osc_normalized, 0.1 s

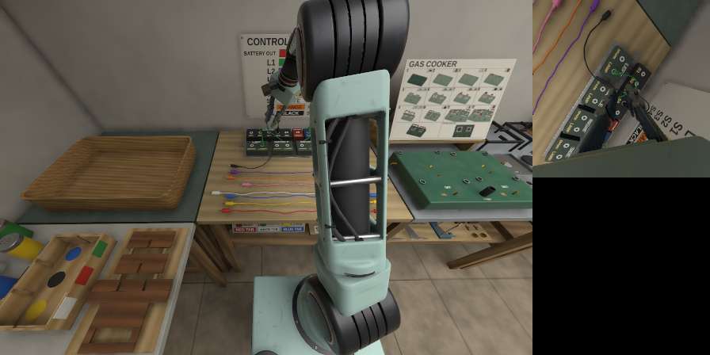R 640 109 170, 26 25 -93, 57 74 36, 21. Base. Camera -3 134 565, 65 0 -76, -1 -100 0

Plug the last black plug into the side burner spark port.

[-0.050, 0.046, -0.008, 0.066, 0.058, -0.078, 0.70, 0.000, 0.000, 0.000]
